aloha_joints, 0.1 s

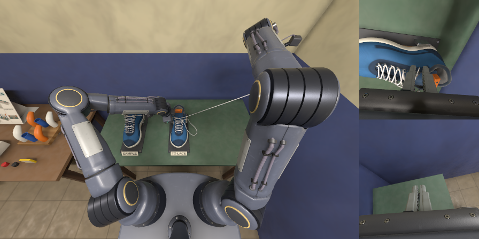R joints -44 33 -64 71 -30 84 -93, 479 -395 476, -9 -64 -77, -99 14 0, 3. L joints 18 52 48 107 -88 48 -4, 520 57 178, 39 -17 -90, 92 15 37, 13. Torso joints 578. Base. Head 0 54. Camera 47 0 802, 59 0 -81, 0 -100 0
[0.313, 0.909, 0.833, 1.872, -1.538, 0.831, -0.078, 0.12, -0.770, 0.577, -1.114, 1.233, -0.522, 1.472, -1.630, 0.02, 0.578, 0.000, 0.000, 0.000, 0.000, 0.942]

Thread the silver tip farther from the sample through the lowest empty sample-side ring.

[0.304, 0.938, 0.811, 1.852, -1.561, 0.821, -0.072, 0.12, -0.770, 0.577, -1.115, 1.234, -0.523, 1.472, -1.630, 0.00, 0.578, 0.000, 0.000, 0.000, 0.000, 0.942]
